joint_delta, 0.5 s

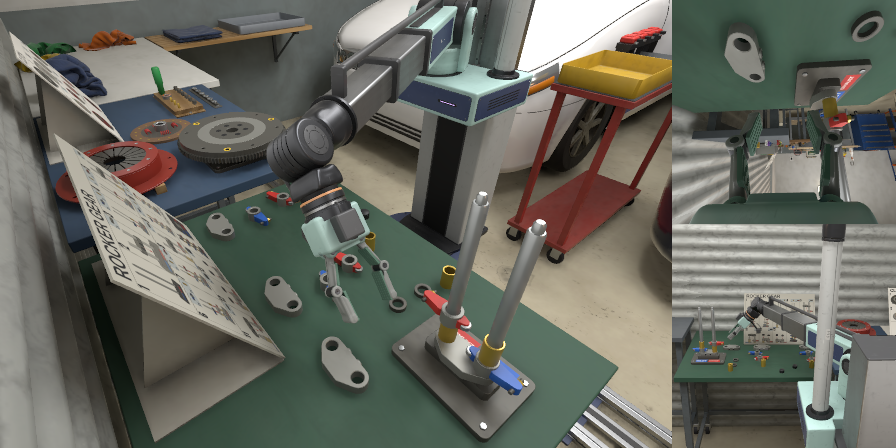R joints -26 87 176 176 39 -69 -70, 785 508 867, 2 67 -74, -100 4 1, 56. Torso joints 586. Camera 1031 759 1264, -49 -63 -60, -78 62 -2

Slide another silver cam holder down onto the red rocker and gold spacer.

R527463518518538528451500
